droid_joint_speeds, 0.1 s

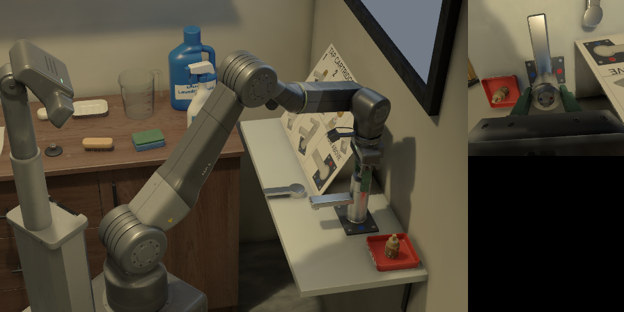R joints 18 51 56 0 72 27, 646 -255 996, 0 0 -100, 70 71 0, 51. Torso joints 488. Base. Camera -775 -910 2183, 64 49 -59, 61 -79 1

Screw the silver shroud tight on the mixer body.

[0.03, -0.02, 0.02, 0.08, -0.04, 1.92, 0.63, 0.000, 0.000, 0.000, 0.00]
